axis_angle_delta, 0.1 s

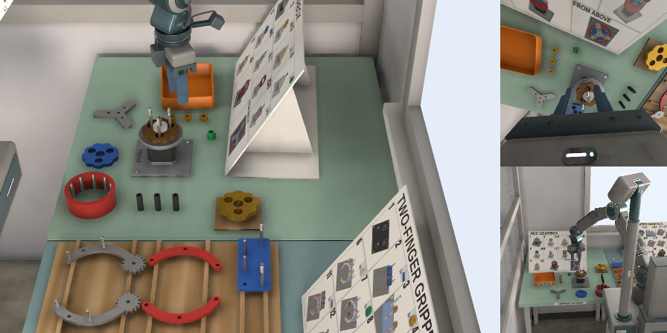R 469 356 148, 1 0 -100, 42 -91 0, 39. Base. Camera 631 -1023 1104, -1 77 -64, 100 1 0

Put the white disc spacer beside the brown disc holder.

position: -2.9 -2.0 -0.3; rotation: -0.04 0.02 1.00 5.2
base: 0.0 0.0 0.0
